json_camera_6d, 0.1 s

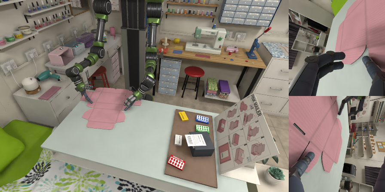R -392 10 1209, 72 65 -25, 28 -59 -76, 126, tips 0 -60 144, 12 104 128, -12 104 128. L -132 69 1137, -71 64 -31, -3 40 91, 43, tips 0 68 145, 12 8 133, -12 8 133. Base. Camera 1156, 2 -78 -63
{"right": {"position": [-0.392, 0.010, 1.209], "rotation": [0.641, -0.472, 0.605, 0.277, -0.592, -0.757], "gripper": 0.126, "thumb": [0.000, -0.060, 0.144], "index": [0.012, 0.104, 0.128], "middle": [-0.012, 0.104, 0.128]}, "left": {"position": [-0.132, 0.069, 1.137], "rotation": [-0.704, -0.658, 0.266, -0.032, 0.404, 0.914], "gripper": 0.043, "thumb": [0.000, 0.068, 0.145], "index": [0.012, 0.008, 0.133], "middle": [-0.012, 0.008, 0.133]}, "base": [0.000, 0.000, 0.000]}

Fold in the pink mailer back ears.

{"right": {"position": [-0.404, 0.011, 1.214], "rotation": [0.641, -0.474, 0.604, 0.277, -0.592, -0.757], "gripper": 0.126, "thumb": [0.000, -0.058, 0.149], "index": [0.012, 0.104, 0.128], "middle": [-0.012, 0.104, 0.128]}, "left": {"position": [-0.144, 0.067, 1.140], "rotation": [-0.704, -0.658, 0.267, -0.030, 0.403, 0.915], "gripper": 0.047, "thumb": [0.000, 0.072, 0.143], "index": [0.012, 0.008, 0.133], "middle": [-0.012, 0.008, 0.133]}, "base": [0.000, 0.000, 0.000]}
